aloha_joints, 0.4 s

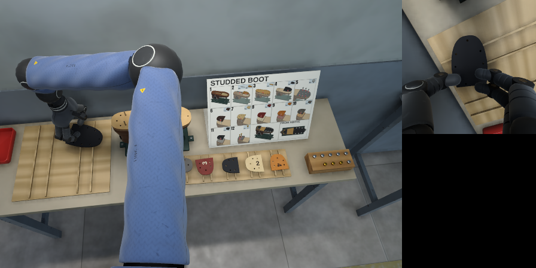R joints 92 8 -113 82 -67 5 11, 804 81 848, 1 0 -100, -89 45 -1, 27, tips 0 -28 159, 15 21 160, -15 23 160. Torso joints 757. Base. Camera 197 -319 1898, 45 -7 -89, -12 -99 2
[1.609, 0.141, -1.980, 1.427, -1.171, 0.082, 0.192, 0.18, 0.000, -0.028, 0.159, 0.015, 0.021, 0.160, -0.015, 0.023, 0.160, 0.757, 0.000, 0.000, 0.000]

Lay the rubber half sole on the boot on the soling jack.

[1.609, 0.141, -1.980, 1.426, -1.171, 0.082, 0.191, 0.09, 0.000, -0.020, 0.159, 0.015, 0.013, 0.160, -0.015, 0.015, 0.160, 0.757, 0.000, 0.000, 0.000]
